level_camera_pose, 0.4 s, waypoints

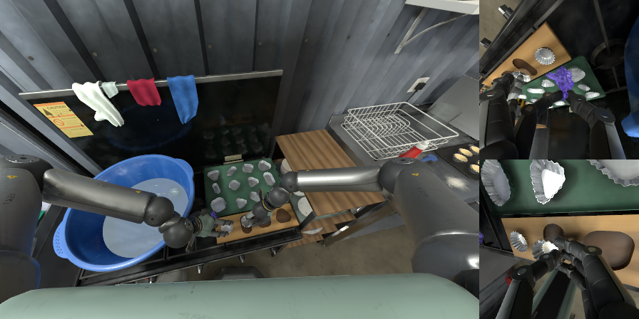R 57 765 263, -40 91 -9, 89 41 18, 0, tips 0 -7 144, 23 0 145, 0 9 147, -23 1 146. L -112 658 230, 23 86 45, -88 -1 47, 0, tips 0 18 145, 23 -78 145, 0 1 145, -23 -77 146. Base. Head -2 50. Camera 1519, 0 77 64, 100 0 0
R514691316460591491589541518000t500500500i500500500m500500500r500500500 L472665308523586545412499547000t500500500i500500500m500500500r500500500 B500500500 E500500

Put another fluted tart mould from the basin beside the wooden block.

R515696316460591491589541518001t500503499i500499500m500497499r500499500 Lt500486494i500500499m500518489
